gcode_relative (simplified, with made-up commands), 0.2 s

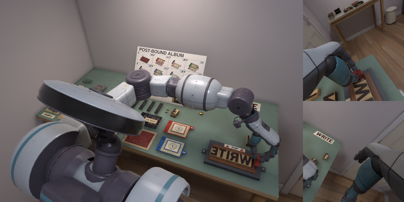R 605 -558 300, 0 0 -100, 100 0 0, 119, tips 21 -14 152, 30 130 154, 6 130 155. L 569 -400 77, -14 -2 -99, -11 99 -1, 6, tips 22 -44 153, 29 -72 154, 5 -69 155. Camera -74 -317 817, 65 42 -64, 50 -86 -6

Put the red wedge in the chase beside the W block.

T2 G91 G1 X-0.6 Y0.1 Z-2.1 A0.1 B-0.1 C-0.3 S0.0
